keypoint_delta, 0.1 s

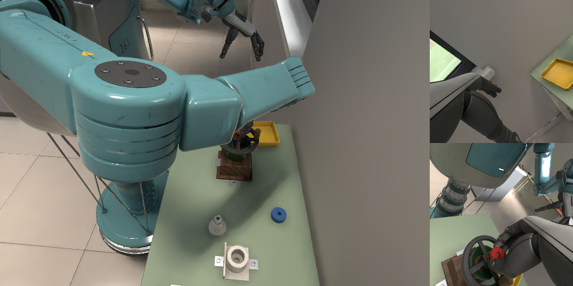R 71 429 441, 0 100 0, -39 -1 92, 19, tips 16 30 124, 24 63 125, 6 64 125. L 92 403 750, 0 100 0, -100 0 7, 96, tips 15 12 123, 21 -106 124, 4 -106 125. Base. Camera 1387, 2 74 67, 100 -2 0

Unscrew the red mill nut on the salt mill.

R500500500503500521497500479t499519494i498492497m500491497 L500500500 B500500500
